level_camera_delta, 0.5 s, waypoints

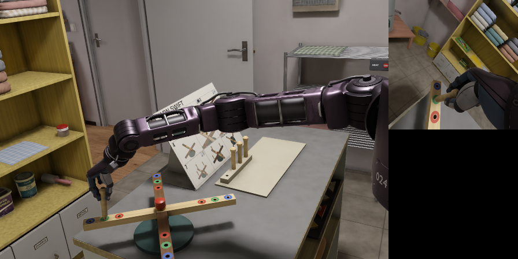R -281 506 823, -1 100 0, -95 -1 33, 8, tips 13 27 104, 20 47 106, 5 48 106, -8 34 51, -17 33 46. Base. Camera 666, -3 38 93, 100 7 0

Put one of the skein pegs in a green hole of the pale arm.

R492499499500500500492t501514495i498491497m500493497r500501497l500501498 B500500500
